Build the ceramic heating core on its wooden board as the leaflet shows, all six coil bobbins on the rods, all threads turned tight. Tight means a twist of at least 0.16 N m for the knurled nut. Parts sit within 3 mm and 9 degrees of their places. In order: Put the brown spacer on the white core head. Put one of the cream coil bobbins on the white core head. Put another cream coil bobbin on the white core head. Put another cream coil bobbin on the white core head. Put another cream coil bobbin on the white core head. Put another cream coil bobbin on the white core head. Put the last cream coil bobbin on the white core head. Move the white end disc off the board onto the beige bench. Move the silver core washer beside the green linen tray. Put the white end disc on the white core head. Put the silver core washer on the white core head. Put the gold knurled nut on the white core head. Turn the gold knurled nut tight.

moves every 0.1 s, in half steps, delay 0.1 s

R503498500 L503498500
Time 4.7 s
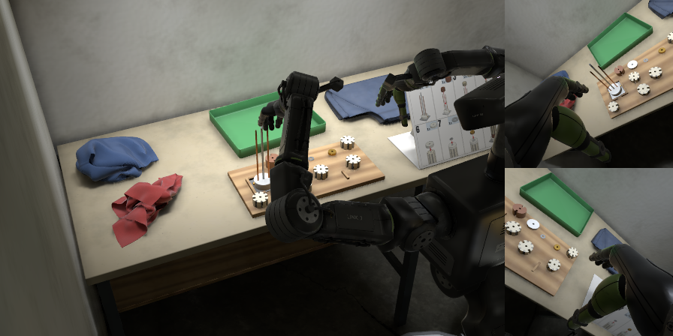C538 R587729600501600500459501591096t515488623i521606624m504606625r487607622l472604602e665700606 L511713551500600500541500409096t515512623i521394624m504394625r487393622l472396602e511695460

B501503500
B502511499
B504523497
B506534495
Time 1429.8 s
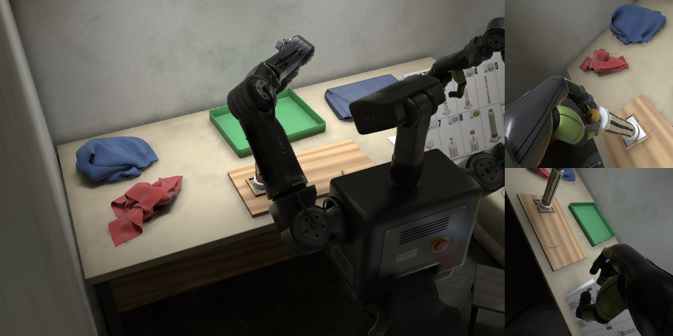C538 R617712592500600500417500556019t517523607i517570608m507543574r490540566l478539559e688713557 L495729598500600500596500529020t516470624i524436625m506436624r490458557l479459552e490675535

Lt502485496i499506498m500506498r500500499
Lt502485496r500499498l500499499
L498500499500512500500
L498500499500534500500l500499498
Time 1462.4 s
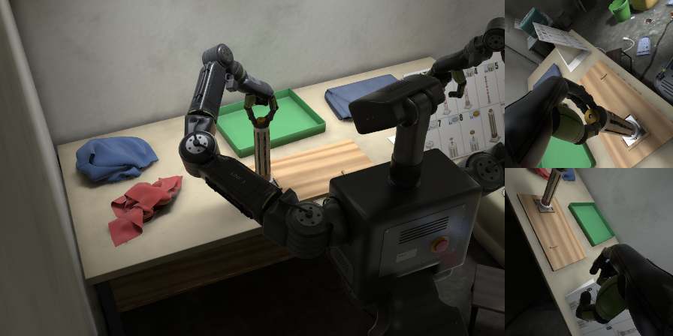C538 R617712592500600500417500556019t517523607i517570608m507543574r490540566l478539559e689713557 L495730598500600500402500481020t515471625i524436625m506436626r490458559l478459554e459708528

L500498497500470500500t500504500i500496500m500496500
L497498498500442500500t500507500i500493500m500493500r500500501l500500501e469492455
L497498498500414500500t499506499m500495500r500501504l501501504
L498498496500400500500t500503500i500497500l500501503
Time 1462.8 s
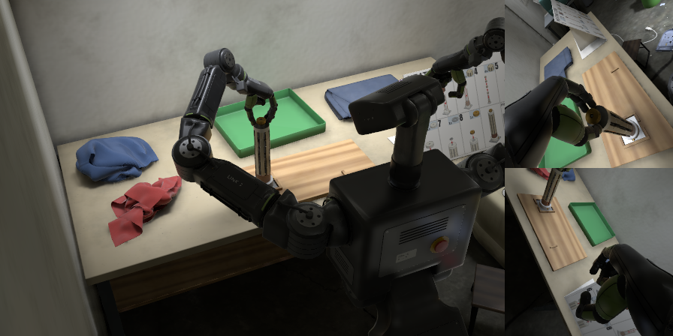C538 R617712592500600500417500556019t517523607i517570608m507543574r490540566l478539559e688713557 L495731598499600499412499452031t516476625i524431625m506431626r490458558l478459553e455707523

L500496497503398500500l501502505
L501498498503400500500t500499500r500500502e488460459
L501498498501402498500r500500502
L501498498501400498500r500500502l500500502
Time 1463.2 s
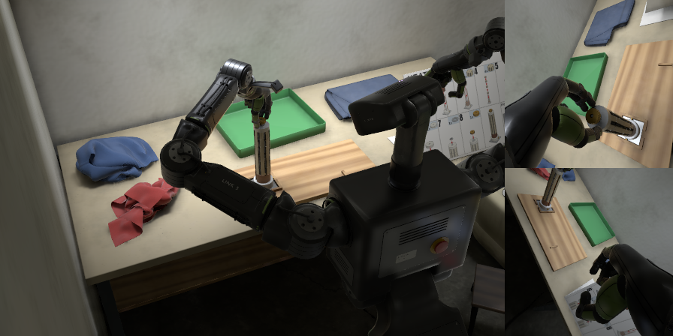C538 R617712592500600500417500556019t517523607i517570608m507543574r490540566l478539559e688713557 L495730598499600500477500403033t515477625i524429625m506429625r490459563l479461558e450699511

L501500498501396498500r500500502
L500498500500392500500r500500502e544444532
L500498500500392500500
L501498498500390500500r500501501
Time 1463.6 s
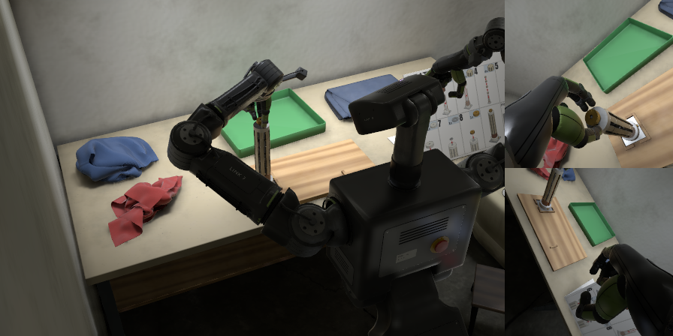C538 R617712592500600500417500556019t517523607i517570608m507543574r490540566l478539559e688713557 L495731598500600500544500410033t515477625i524429625m506429625r490459565l478461560e455691514

L500498497500392500500r500501501e576464563
L500498497499390502500e587460561
L501498496497390500500e604448551
L501498496498390499500e609454548
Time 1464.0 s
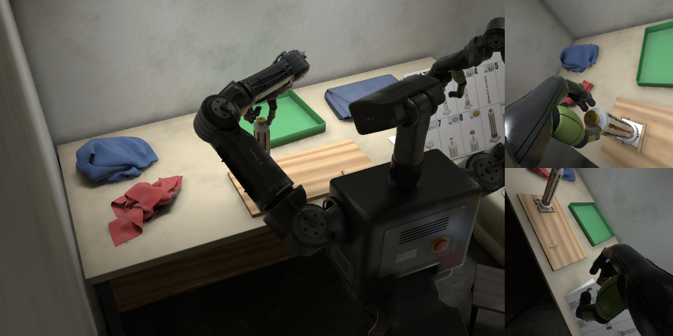C538 R617712592500600500417500556019t517523607i517570608m507543574r490540566l478539559e688713557 L495731598500600500595500470033t515477625i524429625m506429625r490460566l478461560e471682526

L501496496500392500500
L500496497500396500500e574518554
L498500496498414499500e568514542
L500498497498438499500
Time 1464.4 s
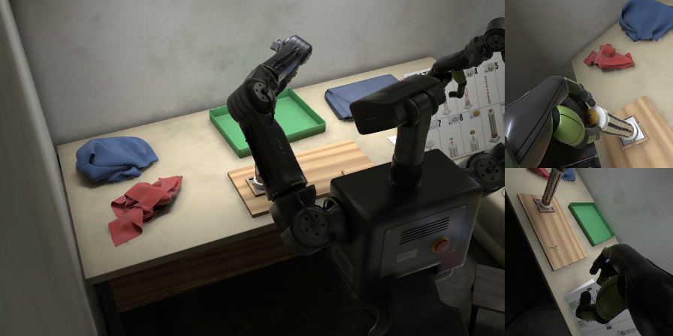C538 R617712592500600500417500556019t517523607i517570608m507543574r490540566l478539559e688713557 L494731598500600500585500552033t515477625i524429625m506429625r490460566l478461560e493679539

L501496496500468500500
hold
hold
hold
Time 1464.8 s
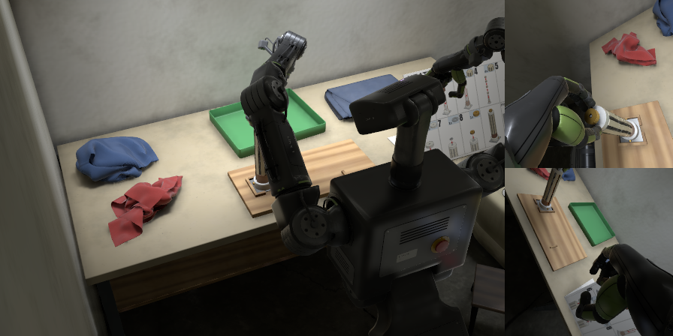C538 R617712592500600500417500556019t517523607i517570608m507543574r490540566l478539559e688713557 L495730598500600500577500564033t515477625i524429625m506429625r490460566l478461560e498679540

Lt500495500i500505500m500505500
Le507496500
Lt500495500i500505500m500505500
L500498497500506500500t500497499m500502499
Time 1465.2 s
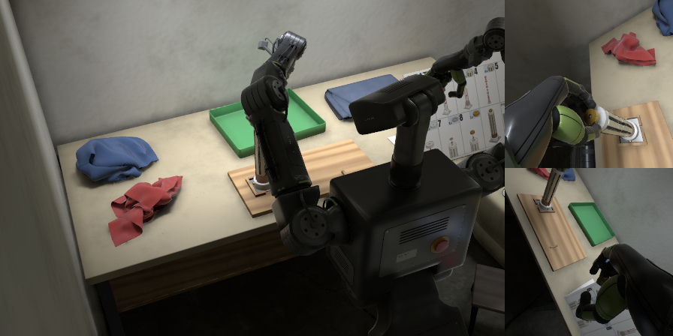C538 R617712592500600500417500556019t517523607i517570608m507543574r490540566l478539559e688713557 L495730598500600500577500564024t515473625i524434625m506434625r490460566l478461560e498678540

L500500497500524500500t501487496i499506498m500506497r500499498l500500498
L497498498500544500500t500496499i500502499m500502499r500499500l501500500
L497498498500572500500t500491498i499505499m500505499r500500498l501500498e471462459
L497498498500596500500t501485496i499508498m500508498r500500497l501500497
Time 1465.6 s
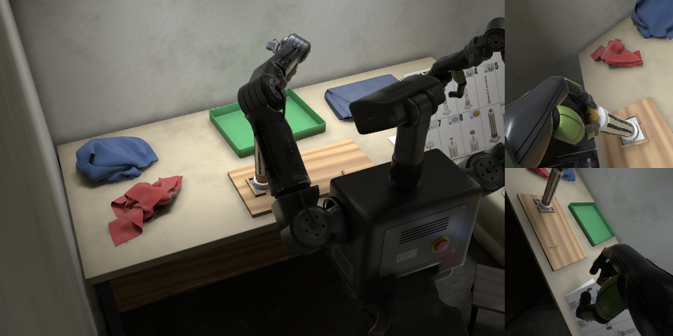C538 R617712592500600500417500556019t517523607i517570608m507543574r490540566l478539559e688713557 L495731598500600499594500535020t516470624i523436625m506435625r490459565l479461559e494674535

L497498498500606500500t501483495l501500497e427478441
L497498498501608498500t501482494m500508497r500500497l501500497
L496496499503608500500r500500497l500500498
L498498499502608501500t500483495m500507497l500500498
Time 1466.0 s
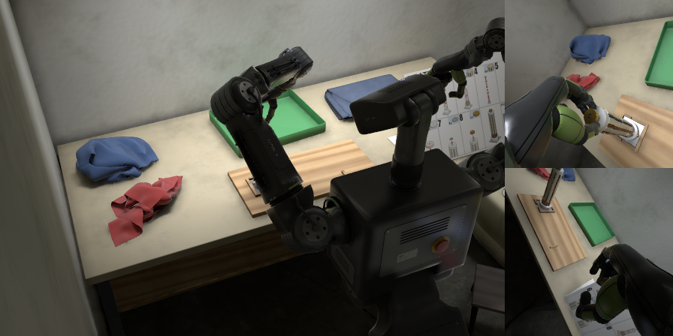C538 R617712592500600500417500556019t517523607i517570608m507543574r490540566l478539559e688713557 L495731598500600500590500456018t516469624i523437625m506437625r490460561l479461555e477671522

L498498499500606500500t500486496i499506499m500506498r500500497l500500498e418530440
L497498498500606500500t500487496i499505499m500505498l500499498
L497498498500604500500t500489497i500504499r500499498l500499498e427550451
L496496499500600497500t499492498i500503499m500503499
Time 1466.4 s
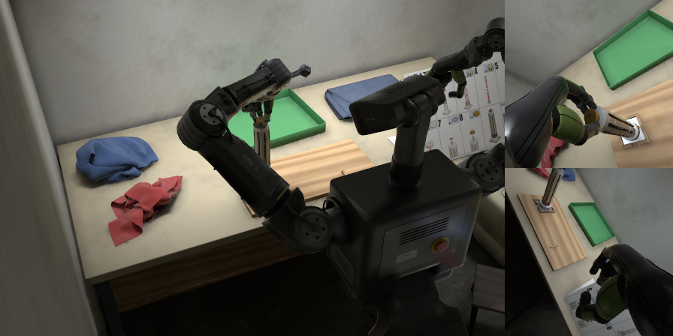C538 R617712592500600500417500556019t517523607i517570608m507543574r490540566l478539559e688713557 L495731598499600500532500405019t516470624i523436625m506436625r491460558l479460553e460680510

L497496500500596497500t499493498r499499499l500499499
L497496500501594498500t499494498i499502499m500502499r499499499l500499499e456582503
L498496499500596500500e466600527
L496498499498600499500r500499499e484600545
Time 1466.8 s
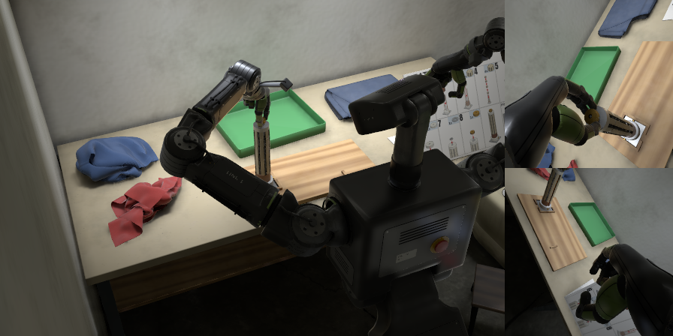C538 R617712592500600500417500556019t517523607i517570608m507543574r490540566l478539559e688713557 L495731598499600500470500405020t516471624i524436625m506436625r490458557l478459552e452691508

L497498498498602496500t499491497i500503499m500504498r500499499
L500498497497606498500t499487497i500506499m500506498
L500496497498600499500t499485496i499508498m500507497l500499500
L500496497500580497500m500508497
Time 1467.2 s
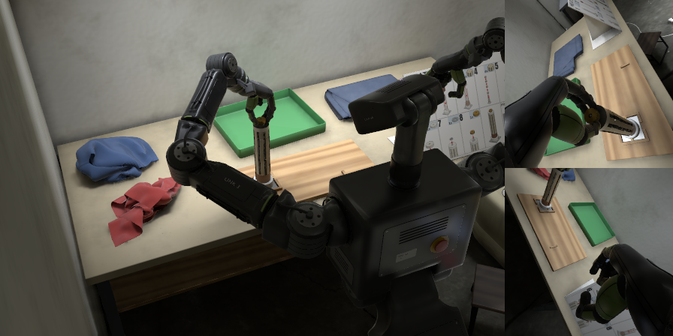C538 R617712592500600500417500556019t517523607i517570608m507543574r490540566l478539559e689713557 L494731598499600501409499459018t516469624i524436625m506436625r490458556l478459551e455707523

L501498496497552498500i499509498m500509497
L501498496497524498500t499488496i499507498m500508497
L501496496498506499500t499490497m500506498
Lt499493498i499504499m501504499r500499499
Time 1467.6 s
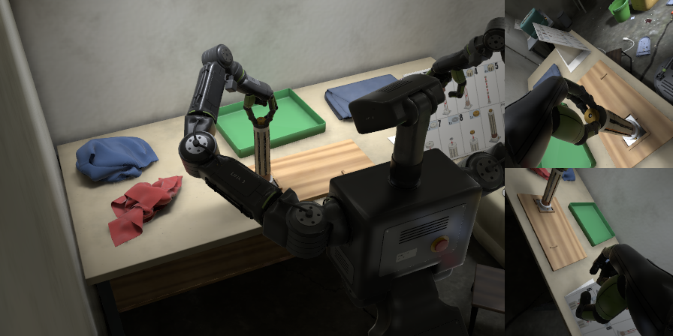C538 R617712592500600500417500556019t517523607i517570608m507543574r490540566l478539559e689713557 L495731598500600500402500482018t516469624i524436625m506436625r490457556l478458551e459708528

Lt498496499i499502499m501503499r500499500
Lr500500501l501501501
Lt498496499m500503499r500501502l501501502
Li500502500r500501503
L498496499t499495499
hold
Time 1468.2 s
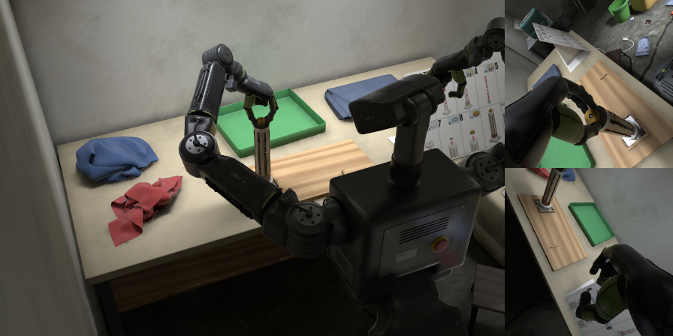C538 R617712592500600500417500556019t517523607i517570608m507543574r490540566l478539559e689713557 L495731598500600500402500482020t515471624i524436625m506436625r490458558l479459553e459708528

hold
L500496497t499496499l500501501
Lr500501501
R496498499500502500500 Lt499497499
R492498504499506502500 Li500501499m500502499r500501501l501500501
R483502513498512506500 Lt499497499r500500501l501500501
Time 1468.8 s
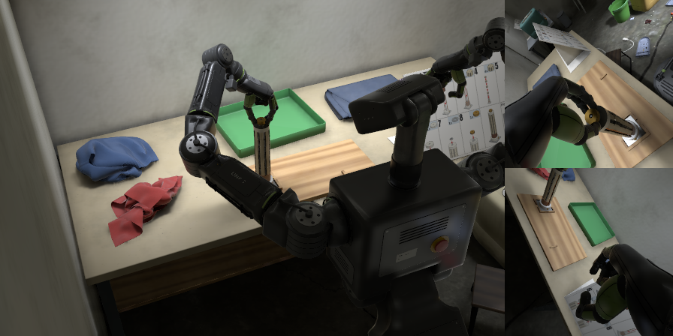C538 R617712592500600500418500557019t517523607i517570608m507543574r490540566l478539559e688713557 L495730598500600500402500482020t516471624i524436626m506436626r490459560l478460554e459708528

R475504521499520509500 Lr500500502
R466504527497528510500 Lt499495499i499502500m500503499r500500501l500500501
R458506534497532515500 Lt500492498i499503499m500504498r500500499l500500499
R449508542496536519500 Li499504499r500499497l500499498
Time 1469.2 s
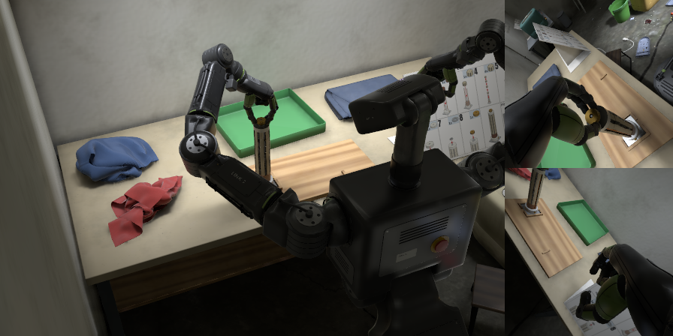C538 R610713598493600498429496570019t517523607i517570608m507543574r490540566l478539559e686712560 L495730598500600500402500482020t516471624i524435625m506436625r490459561l479460555e459708528

R443510545498538523500
R434510546497538528500 Lr500499498l500499498
R430510545498538533500 Lr499499498
R425510542498536536500e478506531
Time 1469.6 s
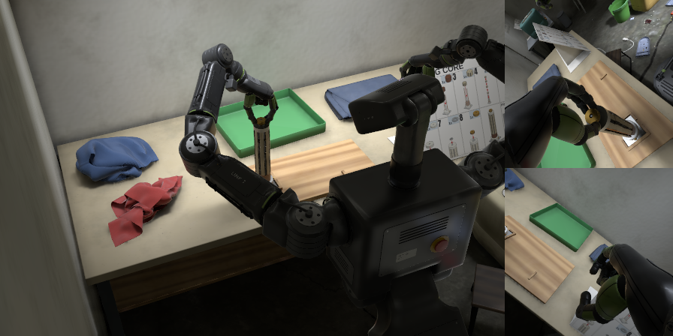C538 R597715609474597499453488587019t517523607i517570608m507543574r490540566l478539559e682710565 L495730598500600500402500482020t516470624i524436625m507436625r490458558l478459553e459708528

R420510538496534539500
R418508531495528544500
R416506523493522547500
R417506511490518547500
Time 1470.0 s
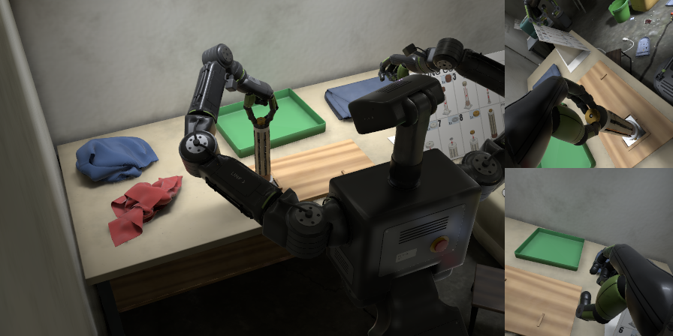C538 R581717616451587504476482595019t517523607i517570608m507543574r490540566l478539559e678711571 L495730598500600500402500482020t516470624i524436625m507436625r489457557l478459552e459708528

R419506503489512546500
R422506492487506545500
R429504485485502544500
R437504478483500540500e479514519
